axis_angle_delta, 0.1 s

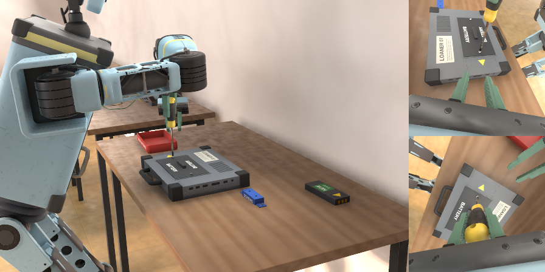R 358 150 207, -4 3 -100, 60 80 0, 33. L 383 277 119, -13 -75 -64, -99 17 0, 30. Base. Camera 173 -1448 584, 18 94 -28, 98 -20 -5

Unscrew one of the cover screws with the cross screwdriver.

right position: 0.1 0.0 0.0; rotation: -0.02 0.02 -1.00 28.0; gripper: 0.0
left position: 0.0 0.0 0.0
base: 0.0 0.0 0.0
